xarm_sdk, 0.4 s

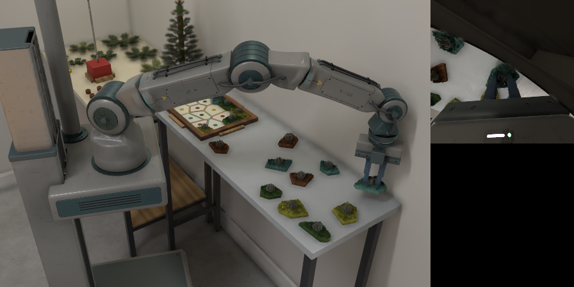R 716 -216 849, 0 0 -100, 83 -57 0, 21. Camera 96 -1091 1621, 17 81 -55, 98 -21 -1
arm.set_servo_cartesian([716.1, -216.3, 848.5, 179.8, 0.1, 55.6])
arm.set_gripper_position(164)

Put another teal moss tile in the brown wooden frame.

arm.set_servo_cartesian([652.7, -129.8, 861.2, 179.8, 0.1, 43.1])
arm.set_gripper_position(141)
